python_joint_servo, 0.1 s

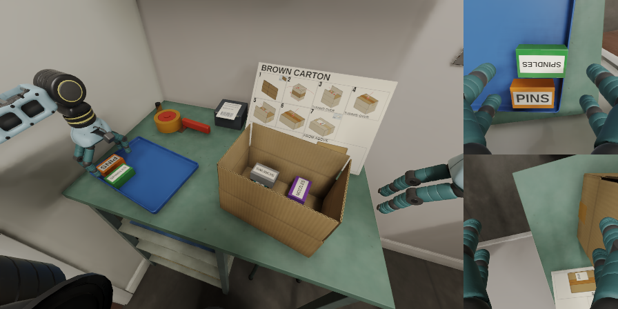R joints 94 62 -61 124 110 -115 -11, 353 -229 239, 0 0 -100, 23 97 0, 112, tips 18 -66 131, 19 66 131, -19 66 131, -19 -66 131. L joints 98 95 -93 104 91 -94 -1, 382 492 102, 0 0 -100, -98 17 0, 88, tips 19 52 131, 19 -52 131, -19 -52 131, -19 52 131. Torso joints 662. Base. Head 18 46. Camera 129 26 513, 66 22 -72, 31 -95 0
right.servo_j([1.635, 1.088, -1.072, 2.160, 1.926, -2.008, -0.183])
right.gripper.move(0.112)
right.move_thumb(0.018, -0.066, 0.131)
right.move_index(0.019, 0.066, 0.131)
right.move_middle(-0.019, 0.066, 0.131)
right.move_ring(-0.019, -0.066, 0.131)
left.servo_j([1.712, 1.652, -1.631, 1.808, 1.580, -1.648, -0.020])
left.gripper.move(0.088)
left.move_thumb(0.019, 0.052, 0.131)
left.move_index(0.019, -0.052, 0.131)
left.move_middle(-0.019, -0.052, 0.131)
left.move_ring(-0.019, 0.052, 0.131)
torso.move(0.662)
base.move(0.000, 0.000, 0.000)
head.move(0.317, 0.795)

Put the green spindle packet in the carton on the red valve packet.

left.servo_j([1.691, 1.658, -1.652, 1.813, 1.572, -1.607, -0.020])
